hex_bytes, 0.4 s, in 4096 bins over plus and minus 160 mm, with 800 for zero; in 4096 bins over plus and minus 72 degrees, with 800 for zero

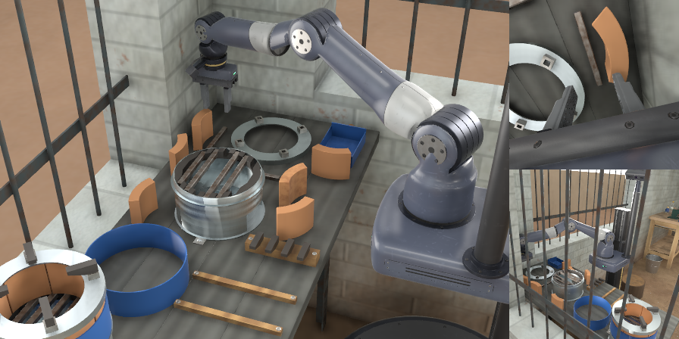R -119 968 1681, 1 100 0, -93 1 36, 51. Base. Camera 1073, -1 57 82, 100 2 0

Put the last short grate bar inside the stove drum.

8F37F990880180080ED4E800800800
